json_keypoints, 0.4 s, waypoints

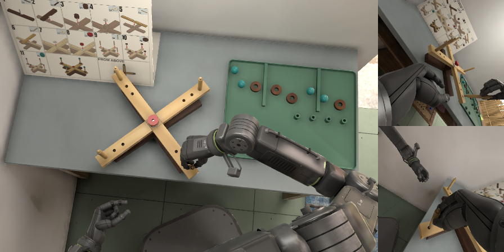R 316 -98 159, -19 18 -96, 50 87 7, 2, tips 13 28 105, 20 48 106, 5 38 104, -9 35 49, -18 35 45. L 288 110 107, 1 -100 1, -91 0 41, 8, tips 12 -25 105, 13 -54 106, 6 -37 62, -8 -33 55, -18 -33 50. Base. Camera 187 -37 1130, 23 -10 -97, -40 -92 0
{"right": {"points": [338.9, -120.2, 274.7, 310.2, -107.8, 158.3, 321.2, -88.5, 159.7], "thumb": [13.0, 28.2, 104.7], "index": [19.8, 48.0, 105.8], "middle": [5.2, 38.3, 103.8], "ring": [-8.7, 35.0, 48.9], "little": [-18.3, 34.7, 44.6]}, "left": {"points": [286.8, 230.3, 105.4, 275.0, 110.2, 112.4, 300.3, 110.3, 101.0], "thumb": [12.3, -24.9, 104.6], "index": [12.6, -53.6, 105.8], "middle": [5.6, -37.0, 62.3], "ring": [-8.4, -33.4, 55.0], "little": [-17.9, -32.6, 49.8]}, "base": [0.0, 0.0, 0.000]}

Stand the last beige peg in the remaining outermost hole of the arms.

{"right": {"points": [342.1, -119.9, 266.1, 309.6, -107.2, 150.9, 319.6, -89.9, 151.7], "thumb": [15.7, 35.3, 102.7], "index": [18.4, 41.0, 103.2], "middle": [5.2, 38.0, 103.4], "ring": [-8.8, 35.0, 48.8], "little": [-17.7, 34.6, 44.3]}, "left": {"points": [286.3, 229.4, 105.5, 274.3, 109.4, 112.9, 300.2, 109.5, 101.3], "thumb": [12.2, -24.9, 104.6], "index": [12.1, -53.8, 105.8], "middle": [5.6, -37.0, 61.8], "ring": [-8.5, -33.4, 55.1], "little": [-17.6, -32.6, 49.9]}, "base": [0.0, -0.1, 0.001]}
